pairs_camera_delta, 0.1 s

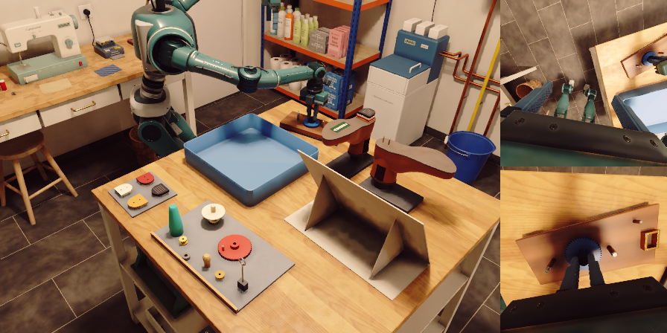R 266 -216 1822, 1 81 59, 83 32 -45, 17. L 96 -643 1885, 0 80 60, 20 59 -79, 110. Base. Camera 985, 0 -80 -60

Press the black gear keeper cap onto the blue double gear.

R: position x=+0 y=-4 z=-2 rotation rx=+0.1 ry=+0.1 rz=-0.2 grip=-17 | L: position x=+0 y=-1 z=-1 | base forward=+0 left=+0 turn_left=+0.0
